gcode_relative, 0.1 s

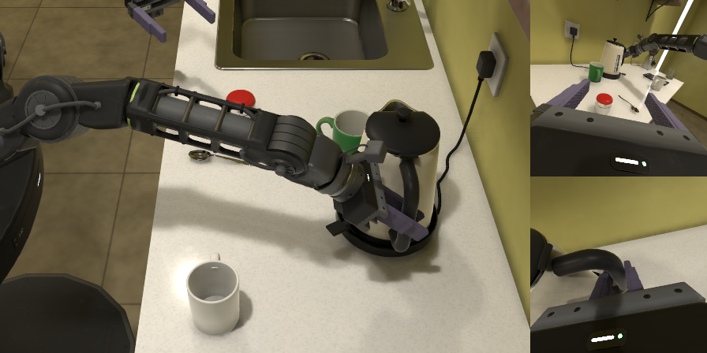R 865 -204 127, 78 -2 -63, 1 -100 3, 23. L 474 292 171, 63 -76 -13, -77 -64 5, 110. Camera 620 -889 925, 1 70 -71, 100 -1 0

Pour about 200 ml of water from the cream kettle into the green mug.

T1 G91 G1 X0.2 Y0.1 Z9.2 A0.0 B0.0 C0.0 S0.1
T2 G91 G1 X0.1 Y-0.1 Z0.0
